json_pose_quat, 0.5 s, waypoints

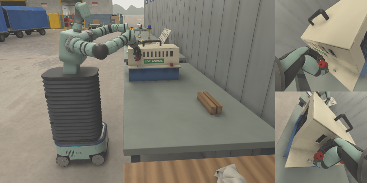R 531 -162 189, 4 -3 -100, 58 82 -1, 21, tips 13 21 104, 17 55 105, 3 54 105. L 531 165 213, 1 -1 -100, -94 35 -1, 21, tips 12 -22 105, 18 -55 106, 2 -56 105. Base. Camera 460 -1630 507, 4 93 -37, 100 -5 -2
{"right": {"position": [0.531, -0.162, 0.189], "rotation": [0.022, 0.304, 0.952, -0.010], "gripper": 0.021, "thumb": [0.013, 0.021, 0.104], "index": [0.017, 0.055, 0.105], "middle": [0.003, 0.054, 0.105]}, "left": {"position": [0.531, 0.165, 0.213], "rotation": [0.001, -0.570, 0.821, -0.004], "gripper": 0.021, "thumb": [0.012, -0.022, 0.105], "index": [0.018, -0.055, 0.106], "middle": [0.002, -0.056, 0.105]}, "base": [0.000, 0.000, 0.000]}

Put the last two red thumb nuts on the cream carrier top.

{"right": {"position": [0.531, -0.162, 0.185], "rotation": [0.022, 0.303, 0.953, -0.010], "gripper": 0.006, "thumb": [0.013, 0.029, 0.102], "index": [0.017, 0.050, 0.104], "middle": [0.004, 0.050, 0.104]}, "left": {"position": [0.531, 0.165, 0.185], "rotation": [0.000, -0.570, 0.821, -0.003], "gripper": 0.006, "thumb": [0.014, -0.037, 0.101], "index": [0.017, -0.046, 0.103], "middle": [0.003, -0.051, 0.103]}}
